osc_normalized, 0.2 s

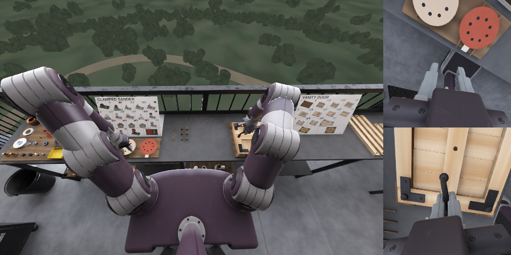R 446 -388 108, 6 -15 -99, -95 -31 -1, 9. L 298 357 191, -1 0 -100, 34 -94 0, 34. Base. Camera 12 -2 870, 53 -1 -85, -3 -100 0

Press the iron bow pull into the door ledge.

[-0.042, -0.360, -0.038, 0.002, -0.003, -0.247, 1.00, 0.000, 0.000, 0.000, 0.000, 0.000, 0.000, 0.28, 0.000, 0.000, 0.000]
